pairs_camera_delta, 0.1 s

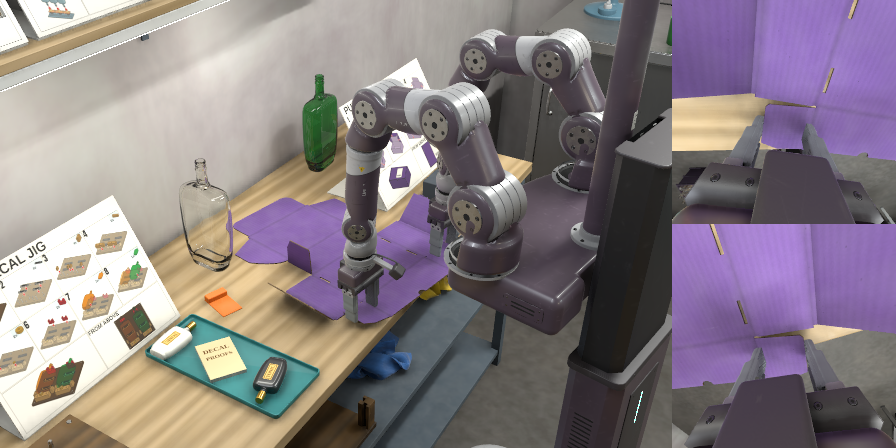R 261 51 1931, -3 86 50, 68 -35 65, 57. L 56 181 1728, 4 82 57, 67 -45 60, 56. Base. Camera 1882, -1 -85 -53

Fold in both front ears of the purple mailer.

R: position x=-6 y=-9 z=-12 rotation rx=-0.7 ry=-0.2 rz=+0.4 grip=-2 | L: position x=+4 y=-15 z=-2 rotation rx=+0.5 ry=+0.4 rz=-0.4 grip=-2 | base forward=+0 left=+0 turn_left=+0.0
